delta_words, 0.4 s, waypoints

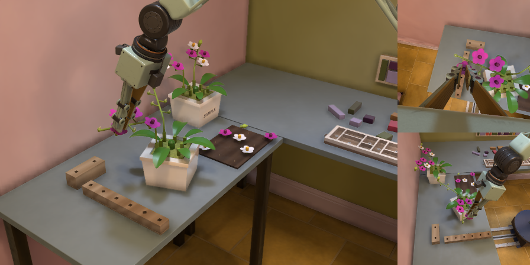R -216 626 1184, -37 92 13, 53 10 85, 11. Camera 921, 0 49 87, 100 -1 0

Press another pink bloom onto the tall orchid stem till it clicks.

R left 8 down 25 away 1 tipaway 2 tipright 3 close 11
